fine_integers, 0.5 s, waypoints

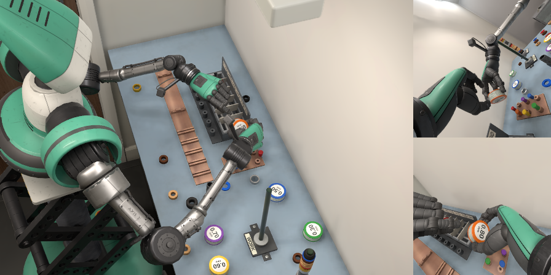R 541 -151 143, 1 76 -65, 100 0 0, 52, tips 15 11 124, 24 78 125, 6 78 125, -10 43 56, -22 42 51. L 512 -100 192, 46 -57 -68, 0 77 -64, 21, tips 15 -21 125, 15 -72 126, 6 -43 74, -10 -40 66, -22 -39 60. Base. Camera -47 -1054 1540, 27 53 -80, 89 -46 0
54061,-15055,14347,-17126,-17078,-7936,5188,1522,1139,12444,2374,7822,12529,641,7832,12535,-1041,4311,5571,-2190,4157,5076,51193,-9966,19227,-2283,25213,-9137,2136,1477,-2139,12465,1541,-7227,12580,614,-4322,7432,-981,-3999,6639,-2164,-3917,5986,0,0,0

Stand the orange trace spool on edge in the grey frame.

54153,-14853,14395,-17161,-16993,-8014,3717,1722,2739,12244,2290,7020,12429,631,7021,12307,-1064,4344,5550,-2147,4153,5072,53353,-12570,16360,-2076,25223,-8961,2129,1488,-2138,12469,1531,-7225,12581,609,-4330,7451,-981,-3997,6646,-2147,-3919,5993,1,-5,-2
